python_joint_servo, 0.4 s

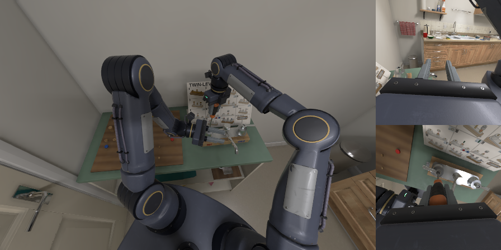R joints -24 61 41 52 -47 94 1, 505 114 1121, 0 0 -100, 82 -57 0, 29. L joints -8 32 -22 129 89 79 -163, 392 37 1099, 23 -97 -5, -97 -23 0, 36. Torso joints 577. Base. Head 25 52. Camera 42 33 1584, 56 26 -79, 43 -90 0
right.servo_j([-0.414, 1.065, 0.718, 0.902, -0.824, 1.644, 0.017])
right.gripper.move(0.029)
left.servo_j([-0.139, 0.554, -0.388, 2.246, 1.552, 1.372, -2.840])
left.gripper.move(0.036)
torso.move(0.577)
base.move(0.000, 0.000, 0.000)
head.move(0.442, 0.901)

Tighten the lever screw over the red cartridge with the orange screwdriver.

right.servo_j([-0.381, 1.103, 0.836, 0.890, -0.925, 1.686, -0.784])
right.gripper.move(0.000)
left.servo_j([-0.139, 0.556, -0.388, 2.246, 1.552, 1.372, -2.842])
